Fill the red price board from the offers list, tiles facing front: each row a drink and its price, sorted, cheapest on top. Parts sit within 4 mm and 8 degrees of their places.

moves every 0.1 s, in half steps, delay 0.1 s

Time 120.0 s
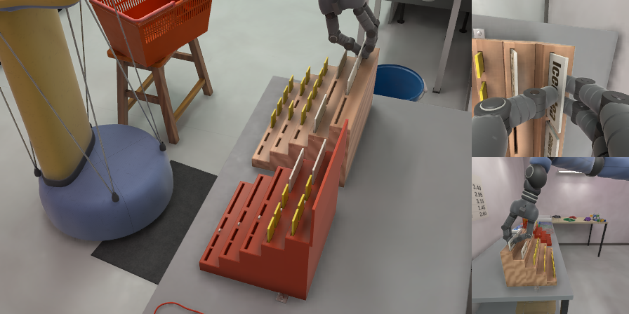C544 R561712568535593487587462468000t500498672i515518680m485518680e435618533

hold
R502502496
R502494498
R502476498
R498458498
R490450495
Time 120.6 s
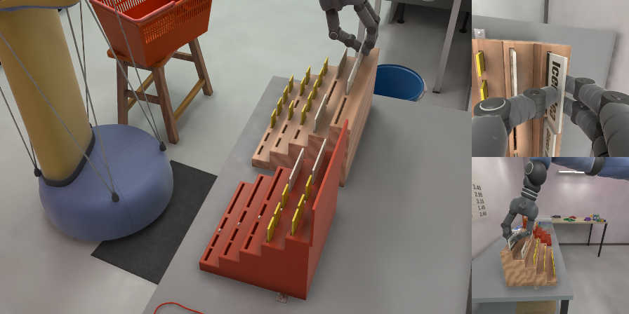C544 R561707568535593487587462468000t500498672i515517680m485518680e434616533

R479452490
R462468473e454474470
R449484456
R441504435502500500500
R440518421
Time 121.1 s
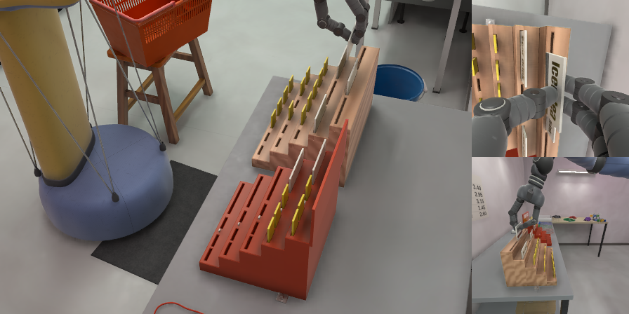C544 R550699560536592487587462468000t500498672i515517680m485518680e423613525

R441522413502500500500e414514443
R445522411502500500500e412512447
R445522411502500500500e414514451
R445522411502500500500e413520453
R445522413502500500500e413520457
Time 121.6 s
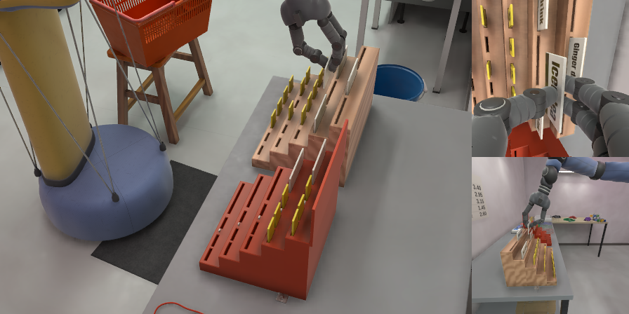C544 R534703537536592489586462467000t500498672i515517680m485518680e403618512

R445524411e415520461
R445524411502500500500e411524463
R445522409e414522467
R443522409e412526469
R445522411500500498500e416524473
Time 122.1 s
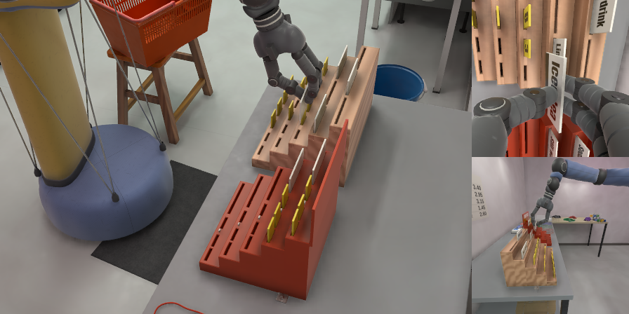C544 R519708514537592490586462467000t500498672i515517680m485518680e383624504

R445522411e418520477
R445522411502502500500
R447520411502502500500
R449524414502500500500
R460528423
